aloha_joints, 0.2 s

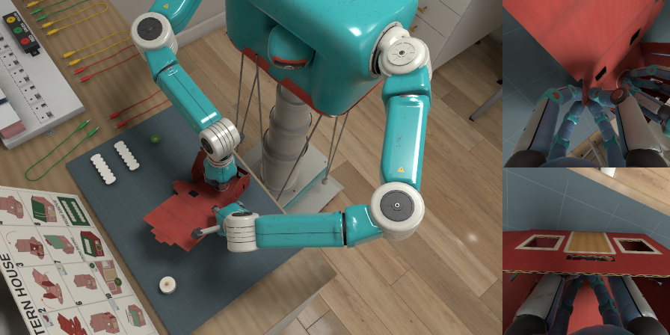R joints 80 5 -80 74 76 -81 27, 398 83 22, 3 1 -100, 53 85 2, 0, tips 0 -4 123, 6 0 123, 0 4 123, -6 0 123. L joints 68 52 -77 86 114 -67 144, 455 174 45, -23 -45 -86, 34 -87 37, 11, tips 0 12 123, 12 0 122, 0 -12 123, -13 0 123. Torso joints 468. Base. Camera 707 453 1017, -35 -31 -88, -71 70 4
[1.183, 0.911, -1.343, 1.502, 1.982, -1.161, 2.520, 0.09, 0.000, 0.012, 0.123, 0.012, 0.000, 0.122, 0.000, -0.012, 0.123, -0.013, 0.000, 0.123, 1.401, 0.079, -1.398, 1.285, 1.331, -1.413, 0.473, 0.00, 0.000, -0.004, 0.123, 0.006, 0.000, 0.123, 0.000, 0.004, 0.123, -0.006, 0.000, 0.123, 0.468, 0.000, 0.000, 0.000]

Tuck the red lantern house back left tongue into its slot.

[1.196, 0.907, -1.354, 1.523, 1.938, -1.147, 2.509, 0.10, 0.000, 0.013, 0.123, 0.014, 0.000, 0.123, 0.000, -0.013, 0.123, -0.014, 0.000, 0.123, 1.392, 0.074, -1.407, 1.273, 1.326, -1.403, 0.467, 0.00, 0.000, 0.025, 0.098, -0.032, 0.000, 0.084, 0.000, -0.032, 0.084, 0.033, 0.000, 0.084, 0.468, 0.000, 0.000, 0.000]
